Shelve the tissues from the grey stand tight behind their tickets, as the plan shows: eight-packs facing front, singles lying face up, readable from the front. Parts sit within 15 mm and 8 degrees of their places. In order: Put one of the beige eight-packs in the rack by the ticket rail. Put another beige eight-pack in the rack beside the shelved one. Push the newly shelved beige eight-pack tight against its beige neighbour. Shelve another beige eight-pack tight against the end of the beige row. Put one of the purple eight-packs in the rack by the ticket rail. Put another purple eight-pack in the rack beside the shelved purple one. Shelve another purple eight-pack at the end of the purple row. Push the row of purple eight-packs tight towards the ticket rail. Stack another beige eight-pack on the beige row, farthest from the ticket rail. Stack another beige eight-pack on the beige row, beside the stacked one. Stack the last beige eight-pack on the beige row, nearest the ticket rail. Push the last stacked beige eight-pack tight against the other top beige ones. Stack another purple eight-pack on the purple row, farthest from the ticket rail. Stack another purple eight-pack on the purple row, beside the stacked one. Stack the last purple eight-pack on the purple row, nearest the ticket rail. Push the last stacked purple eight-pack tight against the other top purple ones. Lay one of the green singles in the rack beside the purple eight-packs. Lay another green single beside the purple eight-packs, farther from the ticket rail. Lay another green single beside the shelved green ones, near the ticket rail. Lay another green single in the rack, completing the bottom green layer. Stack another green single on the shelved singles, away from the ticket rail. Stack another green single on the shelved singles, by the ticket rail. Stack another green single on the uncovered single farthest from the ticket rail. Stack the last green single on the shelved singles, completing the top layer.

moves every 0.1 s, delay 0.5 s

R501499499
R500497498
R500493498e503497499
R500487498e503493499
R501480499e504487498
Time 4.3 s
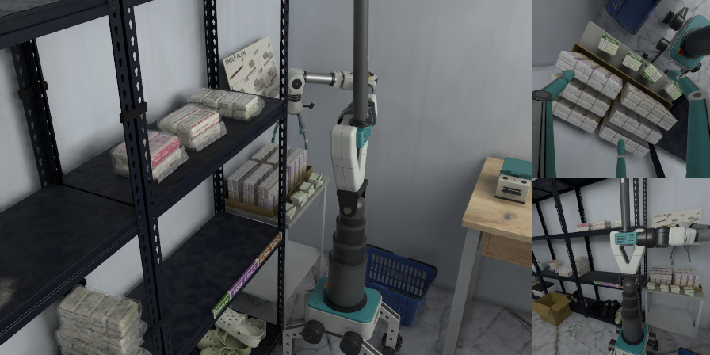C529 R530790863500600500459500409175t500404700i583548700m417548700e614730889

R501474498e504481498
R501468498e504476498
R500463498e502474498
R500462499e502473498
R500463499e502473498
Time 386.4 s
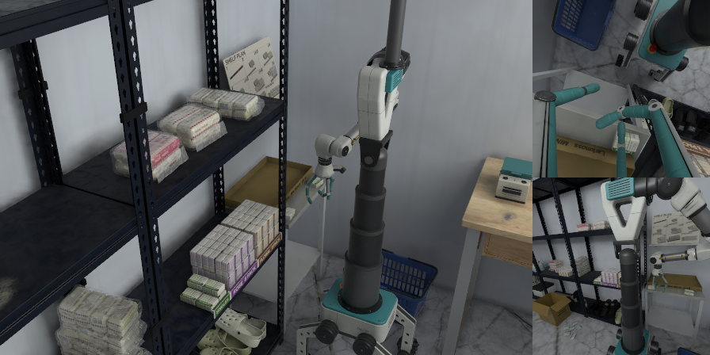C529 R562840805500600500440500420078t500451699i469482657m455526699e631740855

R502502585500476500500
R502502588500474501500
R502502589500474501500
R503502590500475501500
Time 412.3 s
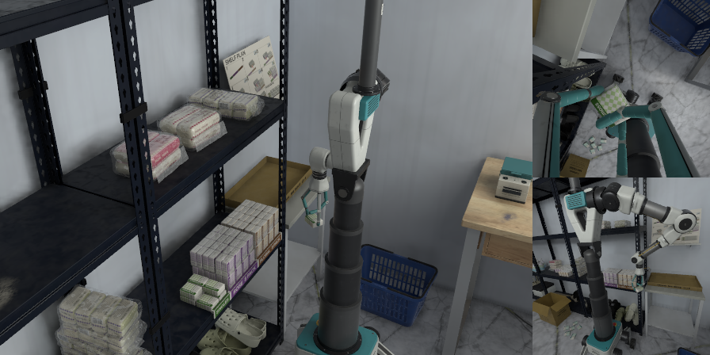C529 R553838771500600500585500447068t500459700i469482657m463524700e607709816

R481498462
hold
R497499491500500501500
hold
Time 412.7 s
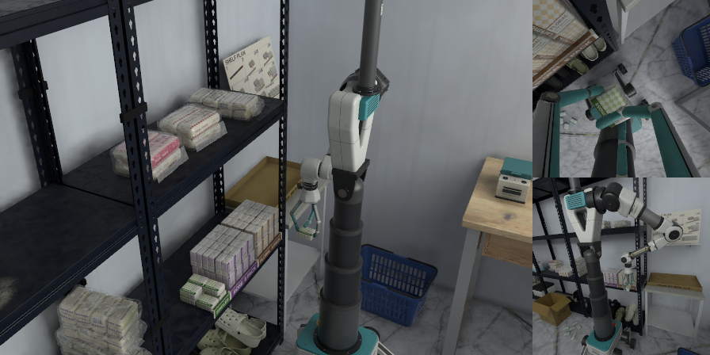C529 R540838746500600500600500499068t500459700i469482657m463524700e589721812

hold
hold
hold
B500507500
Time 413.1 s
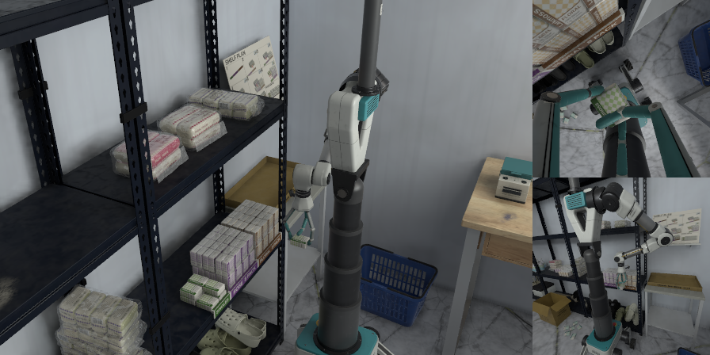C529 R534838734501600500600499502068t500459700i469482657m463524700e578729805

B500521500
B500537500
B500550500
B500558500
B500561499
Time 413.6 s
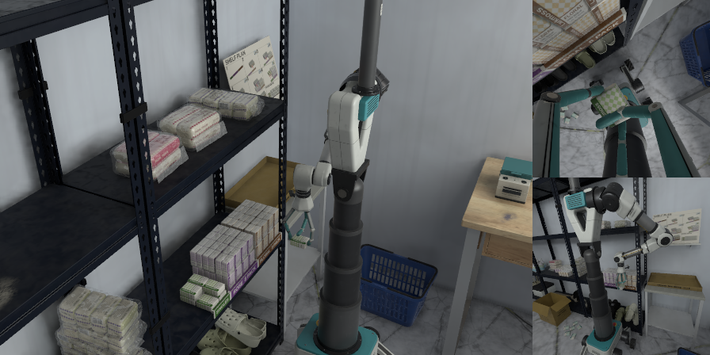C529 R534838734500600500600500502068t500459700i469482657m463524700e578730805

B500558499
B499550500
B499538500
B500524500
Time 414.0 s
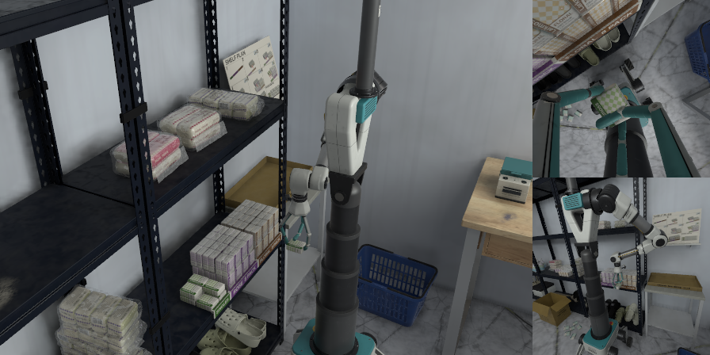C529 R528838723500600499600501502068t500459700i469482657m463524700e570731793

B500510500
hold
hold
hold
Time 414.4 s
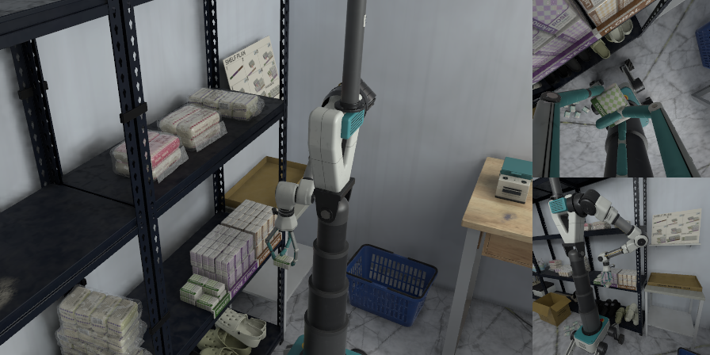C529 R515837699500600500600500502068t500459700i469482657m463524700e559730771

hold
hold
hold
hold
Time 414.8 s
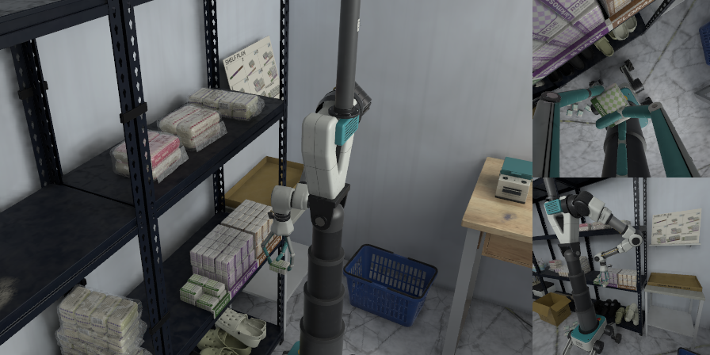C529 R513838694500600500600500502068t500459700i469482657m463524700e558729766

hold
hold
hold
R492499484 B500500500
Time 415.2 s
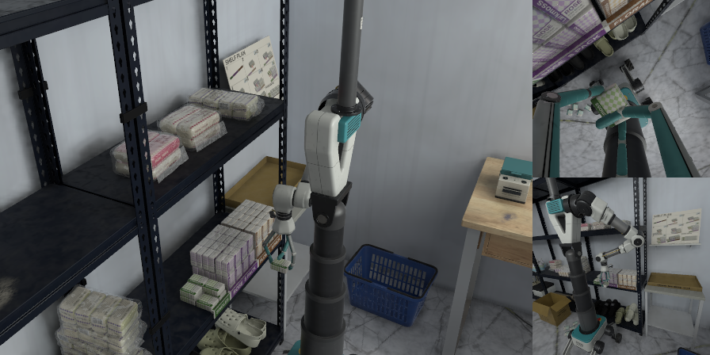C529 R513838695500600499600500502068t500459700i469482657m463524700e557730766

R484499468
R473499448
R467499436
R462499428
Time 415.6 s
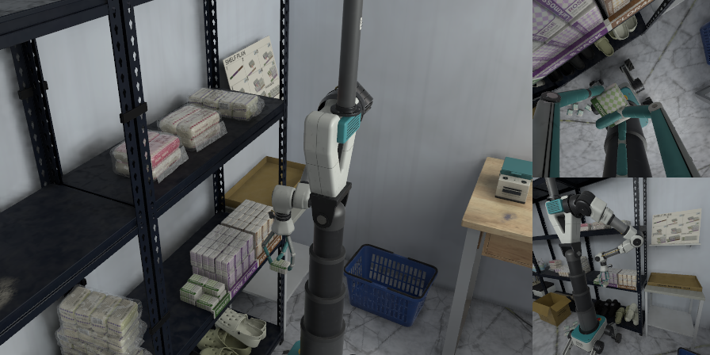C529 R513838694500600500600500502068t500459700i469482657m463524700e557730765

R460499426
R454498429
R448498435
R438498447
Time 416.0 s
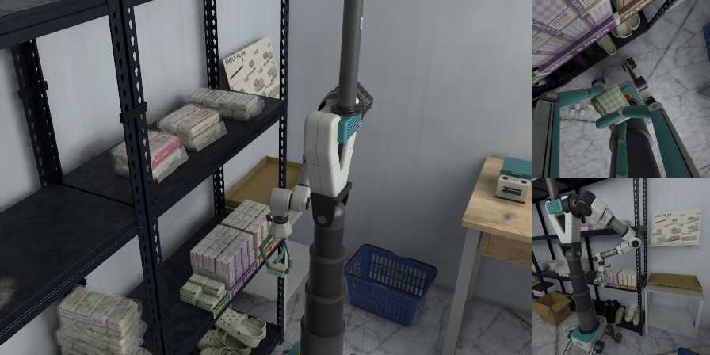C529 R509838687500600500600500502068t500459700i469482657m463524700e551734761

R430498461
R424498480
R421499497
R425499512
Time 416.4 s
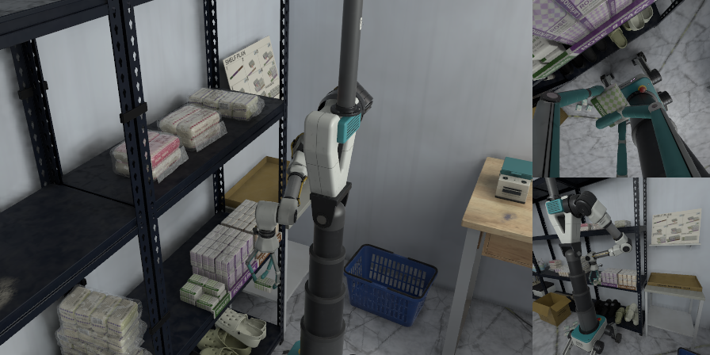C529 R496838666500600500600500502068t500459700i469482657m463524700e535743745

R432499520
R449504520
R466509516
R482515510
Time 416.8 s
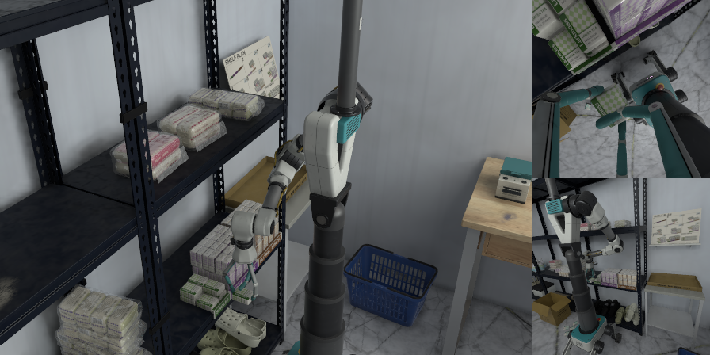C529 R476838652500600500600500502068t500459700i469482657m463524700e519744729

R493518506
R499521504
R501520503
R501515502
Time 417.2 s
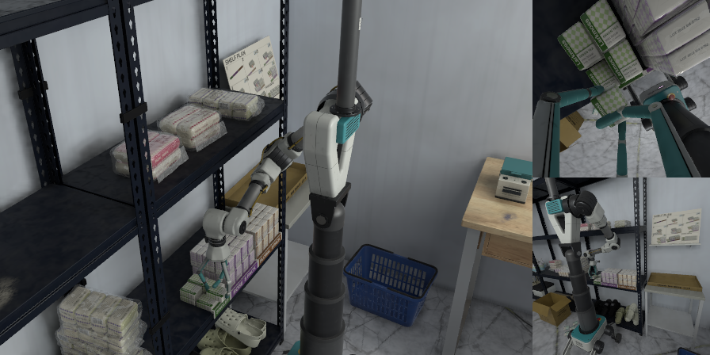C529 R456838656501600500600499502068t500459700i469482657m463524700e509739725

hold
hold
hold
hold
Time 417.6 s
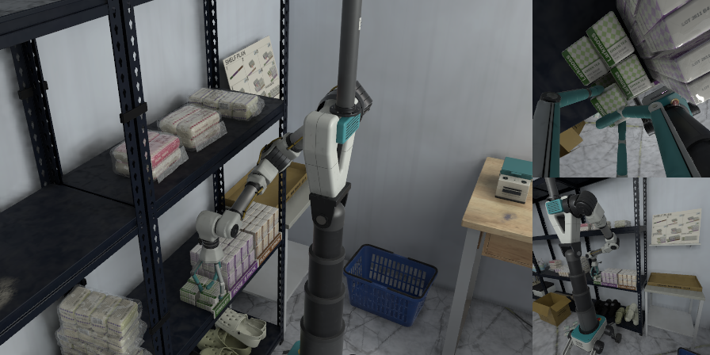C529 R449843660500600500600500502068t500459700i469482657m463524700e508740723

Rt500488500m489506500
Rt500482499m484509499
Rt500479499m480513499
Rt500497500m495503499
